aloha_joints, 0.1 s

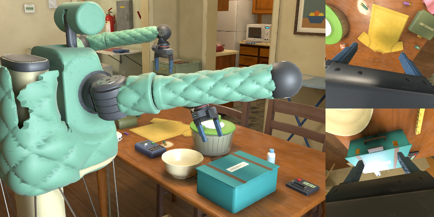R joints 105 53 -115 135 -98 103 -9, 537 -288 192, -1 -48 -88, 100 -1 0, 88. L joints 104 53 -90 108 101 -98 56, 734 266 388, 0 0 -100, 0 100 0, 110. Torso joints 648. Base. Camera -498 -1190 720, 62 74 -28, 76 -64 -1
[1.817, 0.925, -1.568, 1.882, 1.768, -1.711, 0.971, 1.00, 1.838, 0.931, -2.011, 2.363, -1.703, 1.793, -0.156, 0.80, 0.648, 0.000, 0.000, 0.000]

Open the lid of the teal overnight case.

[1.818, 0.925, -1.568, 1.882, 1.769, -1.712, 0.971, 1.00, 1.832, 0.908, -2.022, 2.386, -1.688, 1.811, -0.084, 0.80, 0.648, 0.000, 0.000, 0.000]
